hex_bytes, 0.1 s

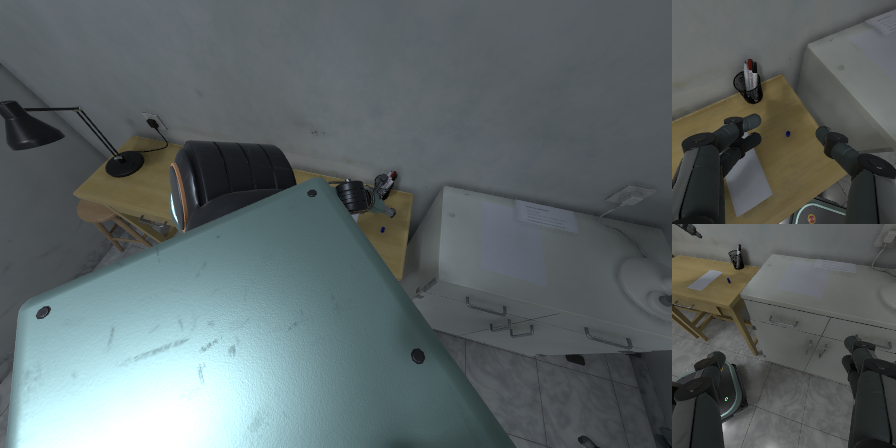R 549 593 -130, -3 61 79, 100 -4 6, 126, tips 0 -75 146, 12 74 147, -12 74 147. L 147 632 448, 47 74 48, 69 3 -73, 60, tips 0 44 146, 12 -33 147, -12 -33 147. Camera 880, 0 86 50, 100 0 0

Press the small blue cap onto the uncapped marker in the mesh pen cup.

80080080080080080000080080080080080080080080080083681988E8218DA7C0A3A8007DC8008007E28018007E2801
